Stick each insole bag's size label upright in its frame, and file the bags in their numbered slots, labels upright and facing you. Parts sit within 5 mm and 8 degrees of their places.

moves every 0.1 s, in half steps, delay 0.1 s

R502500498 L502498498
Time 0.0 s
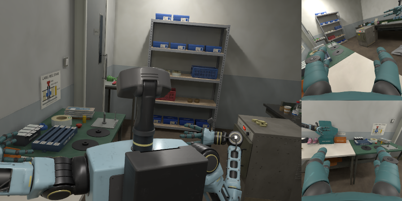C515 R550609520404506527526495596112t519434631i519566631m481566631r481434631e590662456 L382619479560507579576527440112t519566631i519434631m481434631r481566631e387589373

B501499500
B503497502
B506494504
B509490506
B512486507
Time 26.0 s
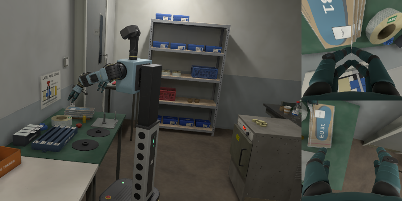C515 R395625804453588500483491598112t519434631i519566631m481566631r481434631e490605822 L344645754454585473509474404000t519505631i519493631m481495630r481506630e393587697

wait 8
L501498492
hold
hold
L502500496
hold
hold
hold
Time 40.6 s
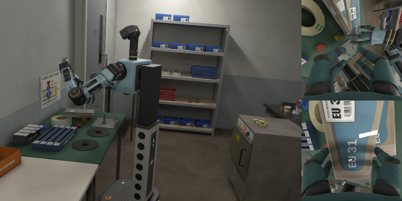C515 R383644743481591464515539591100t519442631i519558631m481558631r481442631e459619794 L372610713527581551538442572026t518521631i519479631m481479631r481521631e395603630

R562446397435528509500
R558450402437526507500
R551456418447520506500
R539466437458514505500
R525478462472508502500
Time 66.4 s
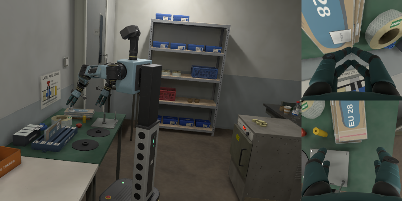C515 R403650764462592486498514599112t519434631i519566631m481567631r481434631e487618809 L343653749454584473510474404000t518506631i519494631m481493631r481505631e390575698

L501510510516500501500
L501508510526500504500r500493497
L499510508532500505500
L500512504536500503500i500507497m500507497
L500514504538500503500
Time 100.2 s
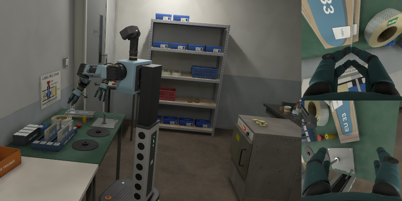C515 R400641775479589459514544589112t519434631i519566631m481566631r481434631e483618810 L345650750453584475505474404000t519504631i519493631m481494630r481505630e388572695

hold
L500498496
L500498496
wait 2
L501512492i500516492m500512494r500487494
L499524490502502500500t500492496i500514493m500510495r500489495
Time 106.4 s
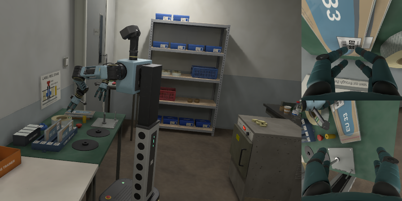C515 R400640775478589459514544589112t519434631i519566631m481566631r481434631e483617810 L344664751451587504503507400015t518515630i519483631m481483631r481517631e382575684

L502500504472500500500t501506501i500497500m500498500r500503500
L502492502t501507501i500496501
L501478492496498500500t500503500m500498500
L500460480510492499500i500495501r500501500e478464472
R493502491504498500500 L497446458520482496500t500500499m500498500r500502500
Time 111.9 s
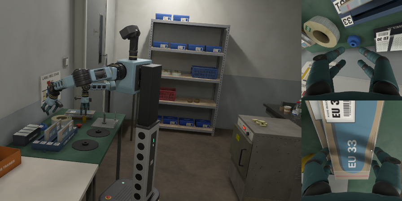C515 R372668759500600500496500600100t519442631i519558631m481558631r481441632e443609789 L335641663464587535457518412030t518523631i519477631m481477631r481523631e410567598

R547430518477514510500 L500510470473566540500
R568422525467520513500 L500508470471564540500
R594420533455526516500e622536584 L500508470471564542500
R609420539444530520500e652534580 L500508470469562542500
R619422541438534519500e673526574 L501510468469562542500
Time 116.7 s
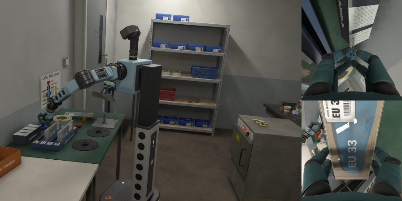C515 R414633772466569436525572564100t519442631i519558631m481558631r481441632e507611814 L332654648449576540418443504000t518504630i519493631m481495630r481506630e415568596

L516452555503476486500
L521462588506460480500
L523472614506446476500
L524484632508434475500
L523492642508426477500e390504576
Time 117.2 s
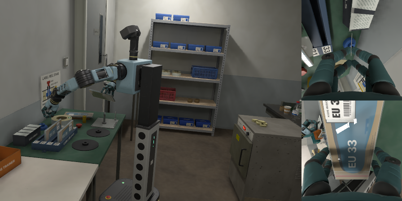C515 R414633772466569436525572565100t519442631i519558631m481558631r481441632e507611814 L335646661450581532413452487000t518504630i519493631m481495630r481506630e413568597

L522500648510424479500e378504603
L522504648510422481500e376504627
L522508648507422483500
L522510648507422485500
L520514650507420489500
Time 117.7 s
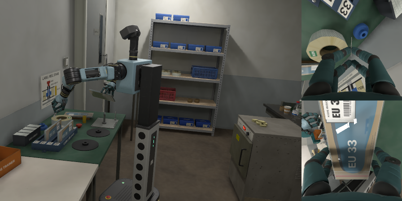C515 R414633772466569436525572565100t519442631i519558631m481558631r481441632e507611814 L338646690452587511426467441000t518504630i519493631m481495630r481506630e389569618

L520516652507420491500
Rt500504501i500492502m500492502 L520518652504420494500
L520520652504422498500e488540698
L519522646504426502500e513540696
L517522638504430504500e535536691
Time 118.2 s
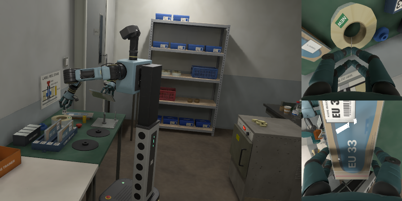C515 R414633772466569436525572565100t519442631i519558631m481558631r481441632e507611814 L341650720459590487468473409000t518504630i519493631m481495630r481506630e377577655

L515520616502440504500
L511516589502454504500
L508508553502472504500
L504504524
L500500504502496502500
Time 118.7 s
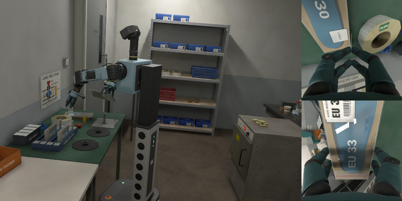C515 R414633773466569436525572564100t519442631i519558631m481558631r481441632e507611814 L344654743465590472507473404000t518504630i519493631m481495630r481506630e386583688

hold
hold
hold
hold
hold
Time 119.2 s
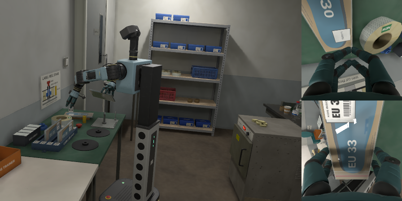C515 R414633772466569436525572564100t519442631i519558631m481558631r481441632e507611814 L344654743465589472509473404000t518504630i519493631m481495630r481506630e387583689

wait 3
L502500496
L500500494
L501500492
hold
hold
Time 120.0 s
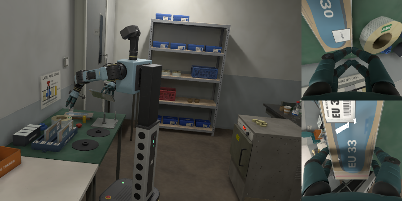C515 R414633772466569436525572564100t519442631i519558631m481558631r481441632e507611814 L344654743465589472509473404000t518504630i519493631m481495630r481506630e386583689

hold
hold
L500510494502498500500t500492496i500515493m500513493r500487493
L499520490502496500500t500493497i500513495m500511495r500489495
L499526488t500494497i500511495m500510495r500490495
L499526490500496500500t500495498i500510496m500509496r500491496
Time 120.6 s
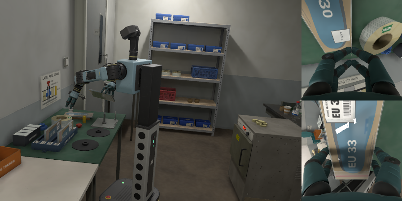C515 R414633772466569436525572564100t519442631i519558631m481558631r481441632e507611814 L344655743465590472509474404000t518505630i519493631m481495630r481506630e386584688

L500522494m500508497r500492497
L500518496t500495498i500509496
L500514502504500502500m500507497r500493497
L501512508506500502500t500496498i500508496
L501510510516500503500
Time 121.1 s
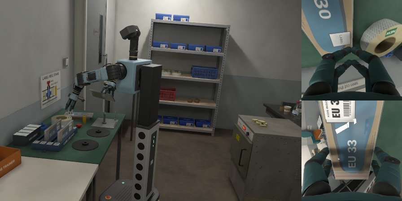C515 R414633772466569436525572564100t519442631i519558631m481558631r481441632e507611814 L343661742466590472511474404000t518505631i519493631m481494631r481506631e388586689

L501508510526500504500
L500510506534500505500
L500512504536500503500
L500516504538500503500
L500518504538500503500r500494497
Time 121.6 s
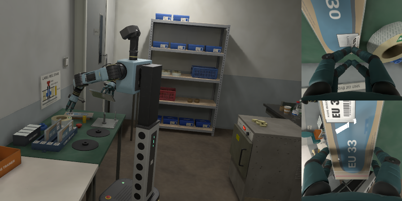C515 R414633772466569436525573564100t519442631i519558631m481558631r481441632e507611814 L343663744463592487512491401000t518505631i519493631m481494631r481506631e385587682

L500520500538500505500e486510443
L502520498536500505500
L502516498
L502512500514500501500
L500512500
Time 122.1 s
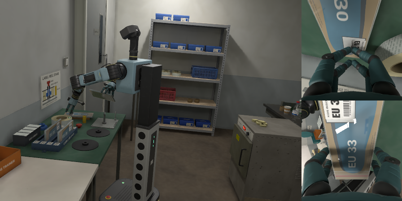C515 R414633772466569436525572564100t519442631i519558631m481558631r481441632e507611814 L343667746461591509512515402000t518505630i519493631m481494631r481506631e382589671

L500512502
L500512500
L500512502
Lt501498500m500506497
hold
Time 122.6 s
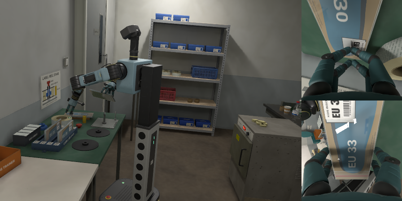C515 R414633772466569436525572564100t519442631i519558631m481558631r481441632e507611814 L343668746461591512512518402000t518504630i519492631m481494631r481506631e382590670

hold
hold
L500512498506500502500t500499500i500505498m500503499r500497499
L500514498512500503500t500500499i500499500m500501500r500501500
L500514498518500503500t500502500i500498500m500498500r500502500
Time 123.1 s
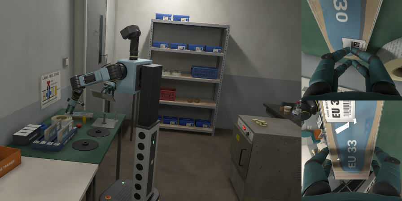C515 R414633772466569436525572564100t519442631i519558631m481558631r481441632e507611814 L343668746461591513512519403000t518504629i519491631m481494631r481507631e382590670

L500512500520500502500t500505501i500496500m500496500r500504500
L500508502522500504500t501513502i500490500m500489500r500510500
L500506504520500504500t501518503i500488500m500489500r500510500
L500504506514500503500t501521504i500488499
L501502508t502523505i500487500m500495500
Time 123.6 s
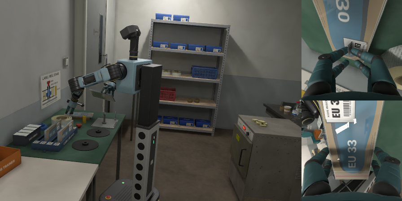C515 R414633772466569436525572564100t519442631i519558631m481558631r481441632e507611814 L343669746459588525512533406003t517506626i519487631m481484631r481516631e382592664

L501500508t502525506i500487500r500502500
L501500508t502527507i500486501
L502500506t502528507i500484501
Lt502526506i500494501
Lt502524505i500504501
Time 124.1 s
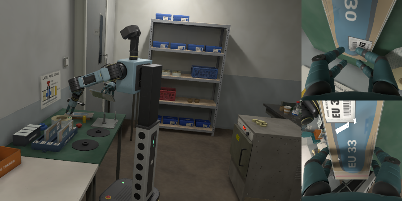C515 R414633772466569436525573564100t519442631i519558631m481558631r481441632e507611814 L343667749459587528511535407027t519517629i519474630m481481631r481519631e382592664

Li500507501
Lt502520504
Lt501519504i500503500
hold
Li500502500m500501500r500499500
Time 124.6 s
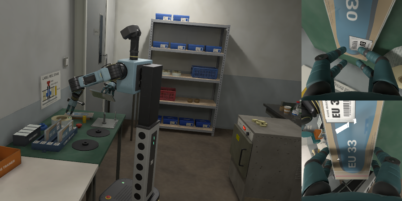C515 R414633772466569436524572564100t519442631i519558631m481558631r481441632e507611814 L343666748459587527511535407025t519521631i519480631m481481631r481519631e382591664

L498518494t500504501i500503499m500502499r500498499
L498514494t500497500i500508498m500508498r500493498
L498510494t500496499i500508498r500492498
L498500498t500498500m500507498
L498490502498500502500t500498500i500505499r500495499
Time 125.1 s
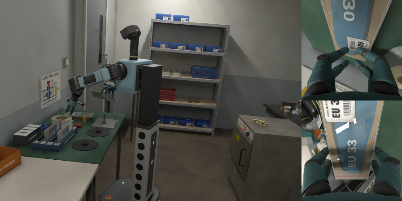C515 R414633772466569436525572564100t519442631i519558631m481558631r481441632e507611814 L343667748460587527512534407013t519516629i519487630m481487630r481513629e382592663

L500482502492500501500t500501502i500495502m500495502r500505502
L502482494480500498500t500502502i500494502
L506492480468500497500t500502501m500494502
L504508476464500495500
L503520482468500495500
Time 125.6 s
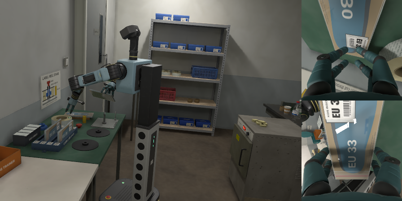C515 R414633772466569436525572564100t519442631i519558631m481558631r481441632e507611814 L343665746460590517512523403018t519517631i519484631m481484631r481516631e382590666

L503524492472500496500r500501500
L502518498472500498500
L502512502470500498500
L500508504468500497500t500503501i500498500m500498500r500502500
L502500504474500496500t501505502i500497500r500503500
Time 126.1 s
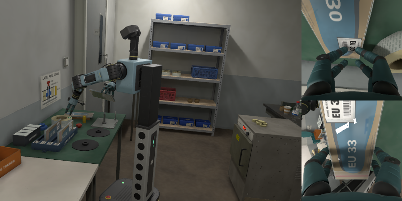C515 R414633772466569436525572564100t519442631i519558631m481558631r481441632e507611814 L343668745462593497512502401016t518516630i519484631m481483631r481517631e384590677

L502492500m500498500r500502500
L504472494496496500500t500502500i500495501e492480501
R500498496 L505446490508492501500i500495501m500499500
L509416485518480499500t500501500m500498500r500502500
L514394479527468494500t500501500
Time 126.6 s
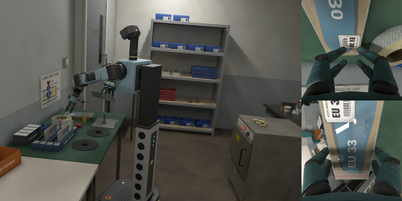C515 R414633772466569436525572564100t519442631i519558631m481558631r481441632e507611814 L343663745464593490514495401025t519520631i519480631m481481631r481519631e385587682

L520378473533456491500
L523372468537444487500
R497498484 L525372466537438483500
R491498463498502500500 L527380464538434479500e486466425
R481496434494502502500 L529388462536432477500
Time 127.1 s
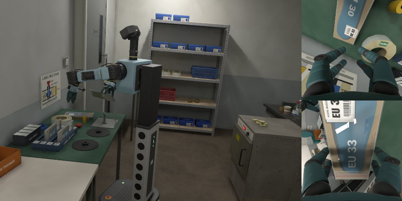C515 R414633771466569435525573564100t519442631i519558631m481558631r481441632e507611814 L348639740472596502547515413026t519521631i519479631m481479631r481521631e378579666

R473494406492504501500 L529396462534432475500
R467492383490504501500 L529406462532430474500
R462490367490504501500e434554451 L527412462530430472500
R459488358488504501500e427556438 L527420462528430470500
R457488354488504503500e425554430 L529428464527432468500
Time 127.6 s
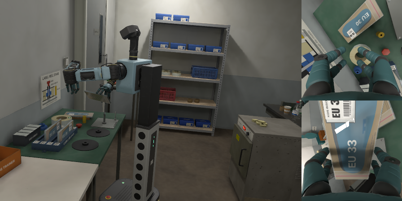C515 R407632751465565432526576559100t519442631i519558631m481558631r481441632e499618809 L354619733485598515584521450026t519521631i519479631m481479631r481521631e377575652

R459488356488504503500e428546426 L529438464525432466500
R461488362490504503500e432538422 L529446464523432464500
R467490381490504501500e441530429 L529454464521432462500
R473490404492504501500 L529462466519432459500
R483494434 L529472466515434459500
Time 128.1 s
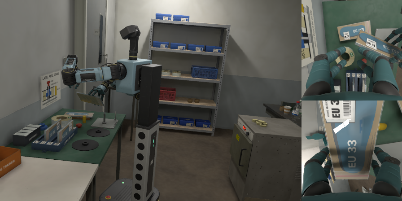C515 R399630725463559429527580553100t519442631i519558631m481558631r481441632e484627794 L359608727497596527600505493026t519521631i519479631m481479631r481521631e379574641

R491496463 L531480468513436457500e518504449
L531488468512436455500e520502447
L531494468510436453500
L529502466508438452500
L529510466506438450500
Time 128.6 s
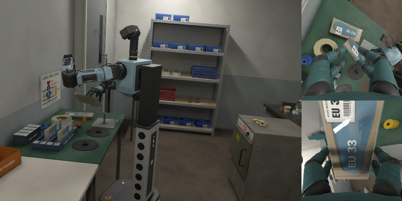C515 R397630717462558428527582551100t519442631i519558631m481558631r481441632e480628789 L365604720512591539586471542026t519521631i519479631m481479631r481521631e383575630

L529520466504440450500
L528528470502444452500
L526532474501452456500
L522530478501462464500
L515522485500474474500
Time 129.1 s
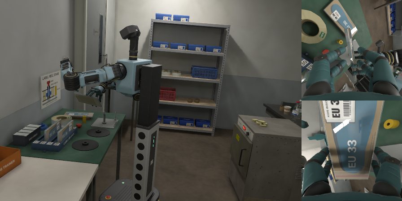C515 R397630717462558428527582551100t519442631i519558631m481558631r481441632e480628789 L370608714523585548553448567026t519521631i519479631m481479631r481521631e389577620

L509512493499486486500
hold
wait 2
L504498500
hold
hold
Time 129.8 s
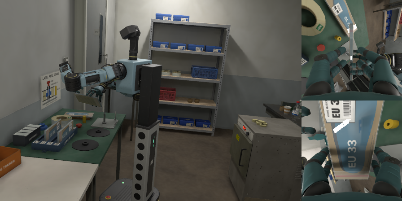C515 R397630717462558428527582551100t519442631i519558631m481558631r481441632e480628789 L372611712527582551538442572026t519521631i519479631m481479631r481521631e391578617

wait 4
L504498502
L506498504
hold
L504500504
hold
hold
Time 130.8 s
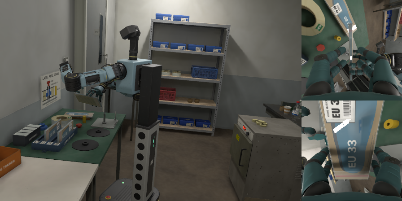C515 R397630717462558428527582551100t519442631i519558631m481558631r481441632e480628789 L372611713527582551538442572026t519521631i519479631m481479631r481521631e391578617

hold
L507512509
L511526517
L516542527
L518546529
L516540525
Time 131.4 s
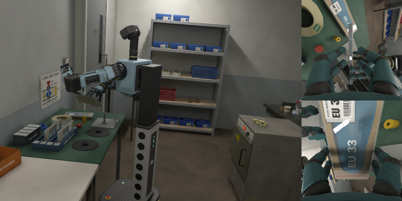C515 R397630717462558428527582551100t519442631i519558631m481558631r481441632e480628789 L373615715527582551538442572026t519521631i519479631m481479631r481521631e391579618

L513530519t500494500i500505500m500505500r500494500
L509520513
Li500505500m500505500
L506504504t500494500i500505500m500505500r500494500
Lt500494500i500505500m500505500r500494500
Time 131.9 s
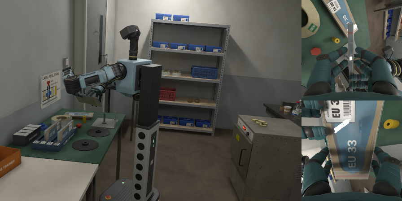C515 R397630717462558428527582551100t519442631i519558631m481558631r481441632e480628789 L375621719527582551538442572016t519515631i519483631m481484631r481516631e390582620

Lt500494500i500505500m500505500
Li500505500m500501500r500494500
Lt500498499i500502499m500502499r500498499
Rt500503500i500494501m500494501r500506501 Lt500494498i500508497m500509497r500493497
R504498502t500501500i500498500m500498500r500502500 Lt500491496i500514494m500515494r500487494
R504496504t500499500i500501500m500501500r500499500 Lt500488495i500518492m500519492r500484492
R511486515t500497500i500503500m500503500r500497500 Lm500517492
R518476529t500495501i500505501m500505501r500495501 Lt500489495r500484492
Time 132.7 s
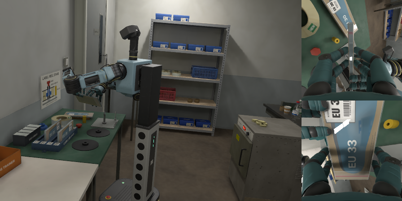C515 R397629717462558428527582551102t519441631i519559631m481559631r481441631e480628789 L375621719527582551538442572007t519510631i519487631m481487631r481510631e390582620

R527464544t500494500i500506500m500506500r500495500
R528460554r500496500 L500498498500502502500
R508480551510496499500 L493494481497510508500
R480508545524490500500 L483490457495518516500
R446538544542482497500e421476516 L470488425494532526500
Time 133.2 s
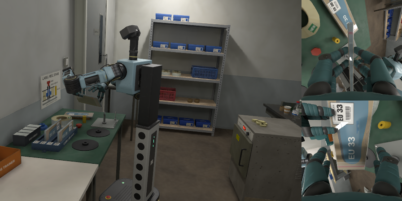C515 R400624724461558428527582551112t519434631i519566631m481565631r481435631e483626795 L375621718527582551539443572007t519510631i519487631m481487631r481510631e390582620

R424558550556476496500 L458486398491544535500
R407570557567470493500 L451486378489554541500
R399578562571466492500 L448488368485560543500
R397580564571462488500 L447492363483564543500
R397580564571460486500 L445496361479566540500
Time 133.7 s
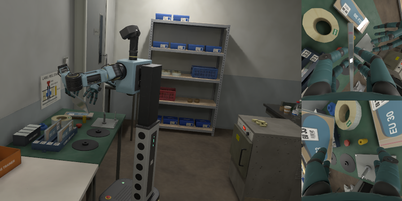C515 R387634734473580446519559578112t519434631i519566631m481566631r481434631e462619798 L367619701520589540568458560007t519510631i519487631m481487631r481510631e395576612

R399580564568460483500e376422444 L445500361479568536500
R403576561564462481500e386420425 L445504359477568534500
R420564552554466482500 L445510359476566530500
R439548541543474487500 L447516361476562526500
R464528527527484492500 L452530374480552521500
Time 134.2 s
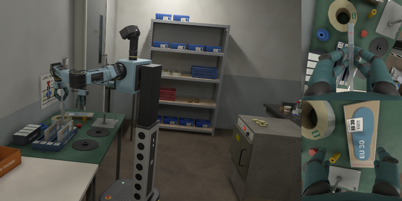C515 R365653749496599488495512599112t519434631i519566631m481566631r481434631e437603787 L354619669508598519597489520007t519510631i519487631m481487631r481510631e403570603

L458544390485538515500
L471564415493524509500
R502502502502498502500 L481578440498512506500
L491578465502506504500
L497568482504502502500
